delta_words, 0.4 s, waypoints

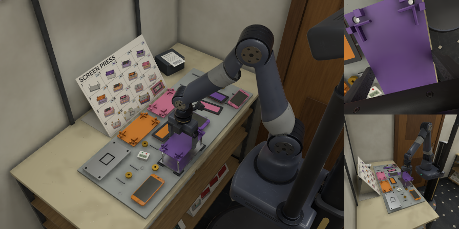R 36 1044 902, 0 100 0, 80 0 -60, 99. Base. Camera 1153, 0 71 71, 100 1 0

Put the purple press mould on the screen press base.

R left 1 down 23 tipaway 0 close 8 B500500500
